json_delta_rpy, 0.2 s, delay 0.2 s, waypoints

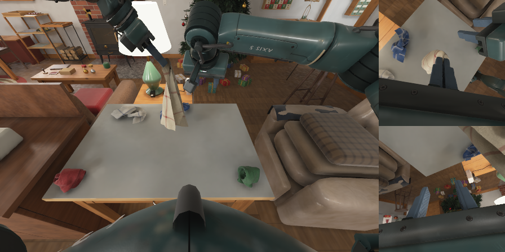R 539 -57 1095, 56 -15 -82, 25 97 0, 50. L 546 82 1161, 25 -51 -82, -90 -43 0, 2. Base. Head 0 45. Camera 111 0 1320, 71 0 -71, 0 -100 0

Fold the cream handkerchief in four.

{"right": {"position": {"x": -16.1, "y": -28.2, "z": 0.0}, "rotation": {"roll": 0.0, "pitch": 0.0, "yaw": -0.1}}, "left": {"position": {"x": -0.1, "y": -0.4, "z": -0.1}, "grip": 0.03}, "base": {"forward": 0.0, "left": 1.0, "turn_left": 0.0}, "head": {"pan": 0.0, "tilt": 0.2}}
